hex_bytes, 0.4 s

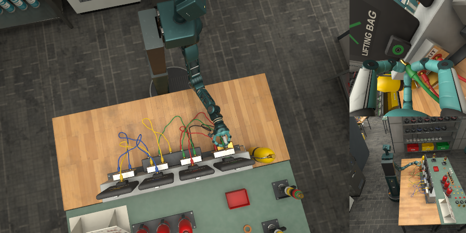R 314 1233 -16, 26 37 -89, -7 93 36, 15, tips 0 -14 133, 15 9 135, -15 9 135. Base. Camera 1482, 0 99 14, 100 0 0

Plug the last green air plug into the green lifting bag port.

7F276690967189F7DFFE480080080080080D80C800800800800800800
